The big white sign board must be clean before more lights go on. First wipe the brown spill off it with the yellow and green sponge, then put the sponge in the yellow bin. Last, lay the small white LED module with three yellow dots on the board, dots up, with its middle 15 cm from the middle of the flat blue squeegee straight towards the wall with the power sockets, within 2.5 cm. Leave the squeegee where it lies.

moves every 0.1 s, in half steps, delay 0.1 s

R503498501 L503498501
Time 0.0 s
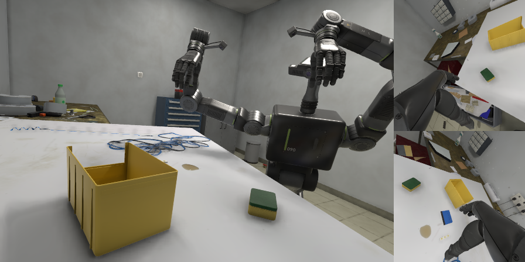C509 R491494450500600500471500404096t515488623i521606624m504606625r487607622l472604602e492507519 L586482414500600500529500596096t515512623i521394624m504394625r487393622l472396602e666462426

R509504492
R523516477
R539530455e495510478
R553544436e494510472
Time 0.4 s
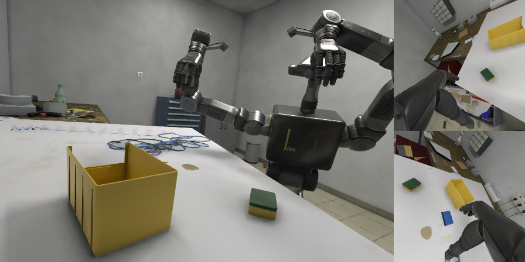C509 R493496447500600500471500404096t515488623i521606624m504606625r487607622l472604602e492507519 L586482414500600500529500596096t515512623i521394624m504394625r487393622l472396602e666462426

R563554423
R567558419
R569558418
R567558417
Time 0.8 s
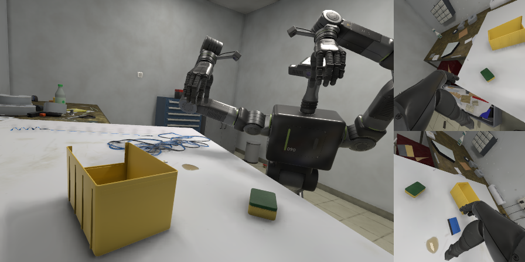C509 R504506433500600500471500404096t515488623i521606624m504606625r487607622l472604602e491508513 L586482414500600500529500596096t515512623i521394624m504394625r487393622l472396602e666462426

R567558417
R567558417
R567560417
R567558417e511486434
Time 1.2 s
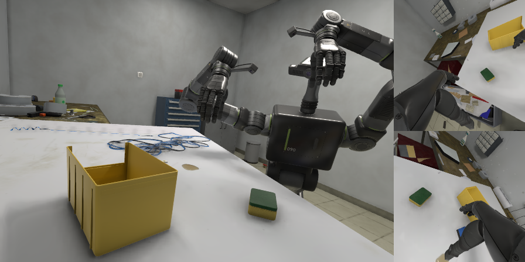C509 R516518417500600501471501404096t515488623i521606624m504606625r487607622l472604602e491506504 L586482414500600500529500596096t515512623i521394624m504394625r487393622l472396602e666462426

R567560417e515484433
R567558419 L503498503
R567558419
R567558417
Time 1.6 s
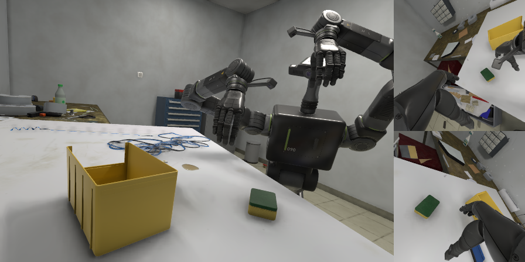C509 R528529401500600501471501404096t515488623i521606624m504606625r487607622l472604602e494503491 L586482414500600500529500596096t515512623i521394624m504394625r487393622l472396602e666462426

R565556418
R563556423
R555546435
R540534452
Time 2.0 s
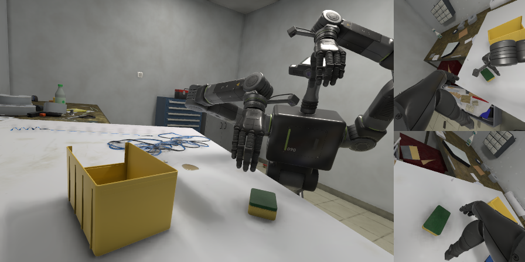C509 R540540386500600501472501404096t515488623i521606624m504606625r487607622l472604602e500504475 L586482414500600500529500596096t515512623i521394624m504394625r487393622l472396602e666462427

R524518470e519498468
R512508488
hold
hold
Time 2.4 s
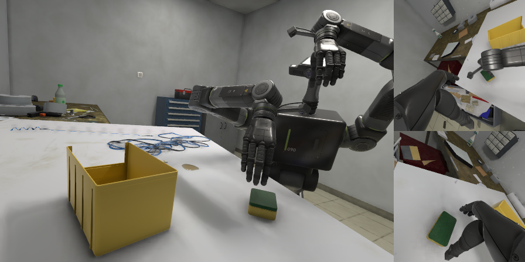C509 R544544381500600500471500404096t515488623i521606624m504606625r487607622l472604602e503504468 L586482414500600500529500596096t515512623i521394624m504394625r487393622l472396602e666462427

hold
hold
hold
R503494501
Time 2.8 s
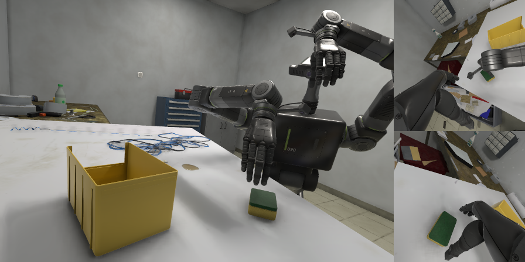C509 R544544381500600500471500404096t515488623i521606624m504606625r487607622l472604602e503504468 L586482414500600500529500596096t515512623i521394624m504394625r487393622l472396602e666462427

hold
hold
R503496503
hold
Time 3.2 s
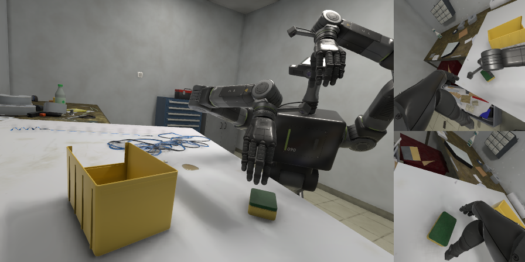C509 R544544381500600500471500404096t515488623i521606624m504606625r487607622l472604602e503504468 L586482414500600500529500596096t515512623i521394624m504394625r487393622l472396602e666462427

hold
R511512495
R519528488
R525546483
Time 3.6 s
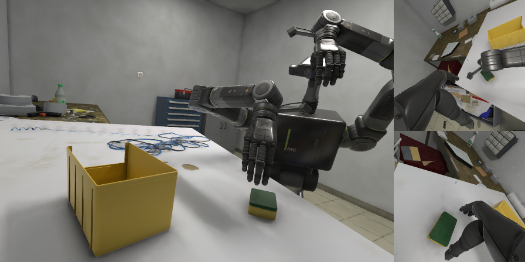C509 R545545380500600500471500404096t515488623i521606624m504606625r487607622l472604602e504504467 L586482414500600500529500596096t515512623i521394624m504394625r487393622l472396602e666462427

R522550484
R516554491
R509552496
R503546501
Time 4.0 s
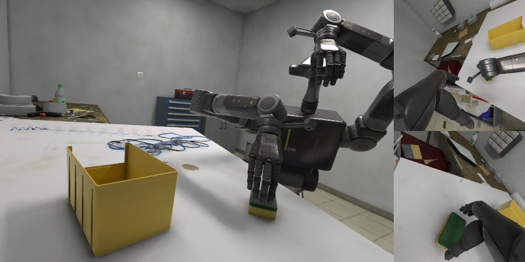C509 R549555377500600500471500404096t515488623i521606624m504606625r487607622l472604602e505508463 L586482414500600500529500596096t515512623i521394624m504394625r487393622l472396602e666462427

R503538501e500512496
R503520501
R503508501
hold
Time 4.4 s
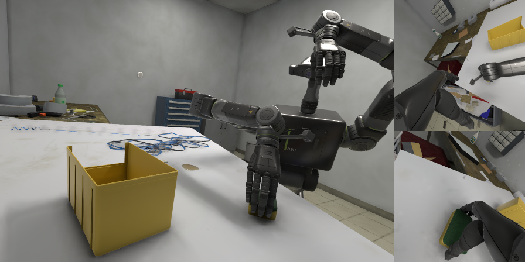C509 R549562377500600500471500404096t515488623i521606624m504606625r487607622l472604602e505510463 L586482414500600500529500596096t515512623i521394624m504394625r487393622l472396602e666462427

Rt500502501i500498501m500497500r500497500l500498501
Rt500508501i500492501m500492500r500492500l500494503
Rt500511501i500489501m500488500r500488500l500492504
Rt500512500i500488500m500488500r500488500
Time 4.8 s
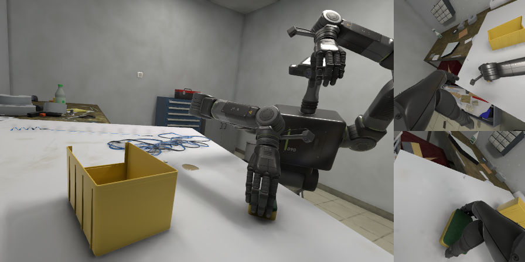C509 R549562377500600500471500404093t515493624i521600625m504601625r488601622l472600604e505510463 L586482414500600500529500596096t515512623i521394624m504394625r487393622l472396602e666462427

Rt500506501i500497500m500499500r500495500l501496502
Rt500515501i500493501m500497500r500495500l501495502
Rt500522501i500489501m500495500r500494500l500494502
Rt500522500m500493500
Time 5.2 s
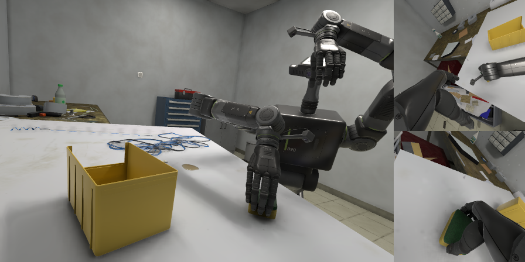C509 R549562377500600500471500404079t516500625i521594625m504595625r487593621l473593608e505510463 L586482414500600500529500596096t515512623i521394624m504394625r487393622l472396602e666462427

Rt500518500i500490501l500498501
Rt500515499i500491500m500495500r500495500l500498501
Rt500510499i500494500r500494500l500497501
Rt499506500i500496500m500497500r500494500l500496500
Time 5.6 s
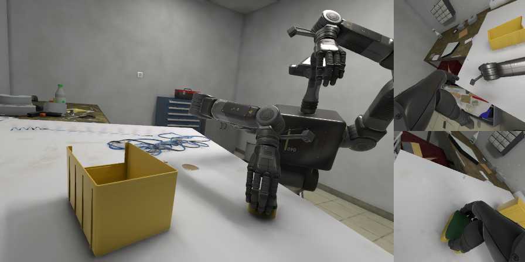C509 R549562377500600500471500404064t516510625i521588626m504590625r487590621l472589609e505510463 L586482414500600500529500596096t515512623i521394624m504394625r487393622l472396602e666462427

Rt499504500m500497500r500493500l500496500
Rt499503500i500497500
Rt499504500i500497500m500498500
Rt499504500i500498500
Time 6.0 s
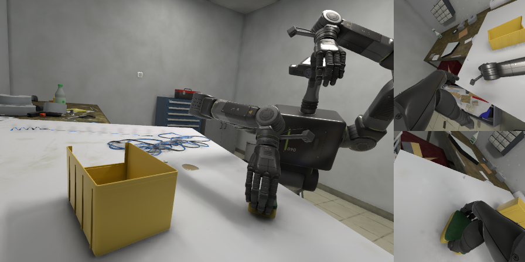C509 R549562377500600500471500404068t516506625i521588626m504589625r487586621l472585609e505510463 L586482414500600500529500596096t515512623i521394624m504394625r487393622l472396602e666462427

Rt499504500
R503494501m500499500
R502476504t500505500i500498500
R497454508
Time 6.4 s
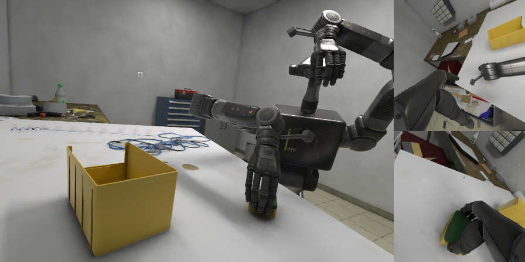C509 R549562377500600500471500404072t515503624i521589626m504589625r487586622l472585609e505510463 L586482414500600500529500596096t515512623i521394624m504394625r487393622l472396602e666462427

R487444525498502501500
R474450546501504502500t499506500
R456470571501506502500
R443488590500506500500
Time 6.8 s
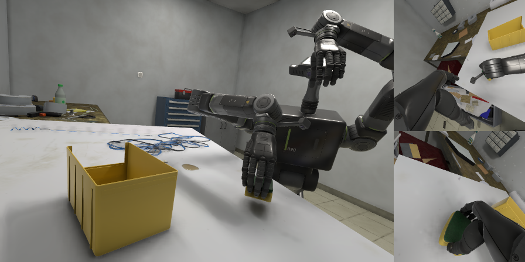C509 R545553383500600500470500405073t516501624i521589626m504589625r487585622l472585609e503508467 L586482414500600500529500596096t515512623i521394624m504394625r487393622l472396602e666462427

R434504605500506500500e450516606
R433506607500506500500
R432506610502506499500
R434504609502508499500
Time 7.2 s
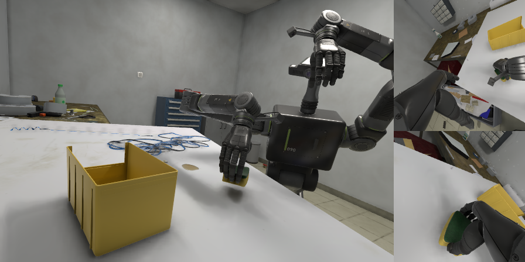C509 R533553402500600499466499406073t516501624i521589626m504589625r487585622l472585609e494510486 L585482414500600500529500596096t515512623i521394624m504394625r487393622l472396602e666462427

R434506609
R433506607501508502500
R434506605
R438504599502506499500
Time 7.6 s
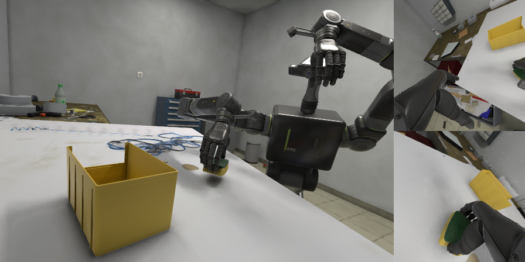C509 R519555422500600499462499408073t516501624i521589625m504589625r487585622l472585609e489518510 L586482414500600500529500596096t515512623i521394624m504394625r487393622l472396602e666462426

R450504580502506499500
R462504560
R482500534
hold
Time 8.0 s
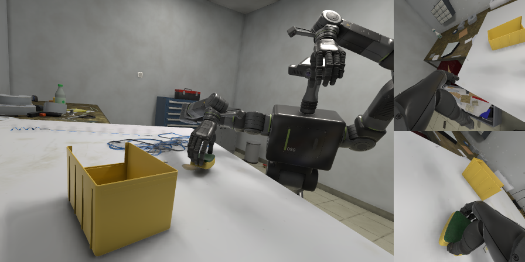C509 R510556436500600499459500409073t516501624i521589625m504589625r487585622l472585609e491525529 L586482414500600500529500596096t515512623i521394624m504394625r487393622l472396602e666462426

hold
hold
hold
R495516504
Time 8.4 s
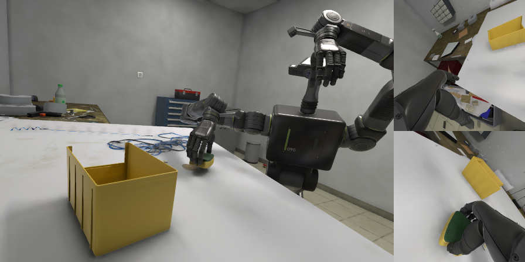C509 R510556437500600500459500409073t516501624i521589625m504589625r487585622l472585609e492526531 L586482414500600500529500596096t515512623i521394624m504394625r487393622l472396602e666462426

R490532507
R479540511
R471532514
R454518524
